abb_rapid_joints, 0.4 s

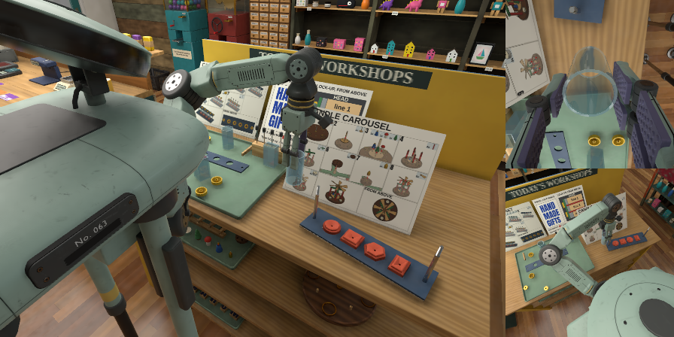R joints -31 118 62 109 53 104 9, 535 -211 223, 0 1 -100, -99 16 0, 47. Torso joints 618. Base. Camera -120 -442 652, 72 40 -56, 48 -88 -2
MoveAbsJ [-30.8,118.5,61.9,108.8,52.8,104.2,9.0], vmax, fine, tool0;
g_MoveTo 46.6;
Set_torso [618.1];
Set_base [0.0,0.0,0.0];

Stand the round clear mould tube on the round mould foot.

MoveAbsJ [-12.8,119.0,67.2,97.6,57.3,106.0,8.3], vmax, fine, tool0;
g_MoveTo 37.1;
Set_torso [620.2];
